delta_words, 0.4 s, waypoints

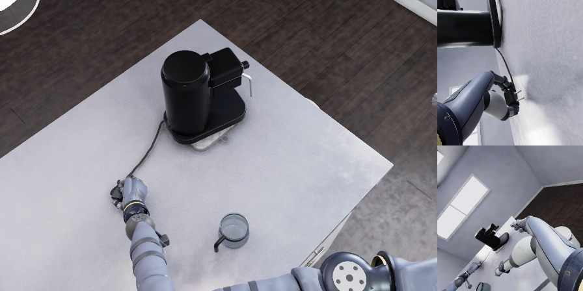R 556 954 643, -99 14 -8, -8 5 100, 96, tips 15 -12 123, 21 106 124, 4 106 125, -13 107 122, -28 104 102. L -270 1236 563, -70 64 31, -39 1 -92, 31, tips 15 -22 124, 24 -68 125, 6 -68 125, -10 -40 59, -21 -39 53. Camera 1267, 0 86 51, 100 -1 0

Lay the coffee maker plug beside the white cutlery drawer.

R right 0 L right 1 up 20 away 35 ccw 2 close 15t502479495i499511497m500509497r500499498l500499499
